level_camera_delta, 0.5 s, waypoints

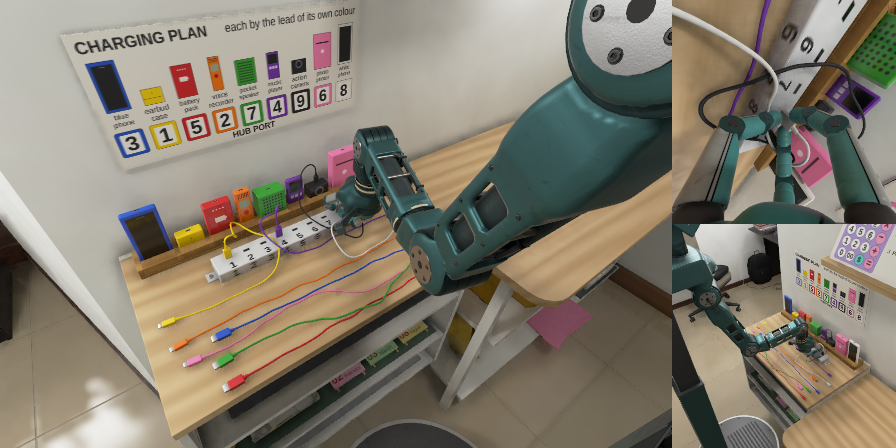R 16 545 665, -38 74 56, -41 -68 61, 13, tips 0 -12 151, 14 8 153, -14 8 153. Base. Camera 592, 1 67 74, 100 -1 0

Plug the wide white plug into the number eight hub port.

R499507501499500500495t500491504i494496498m507496497 B500500500
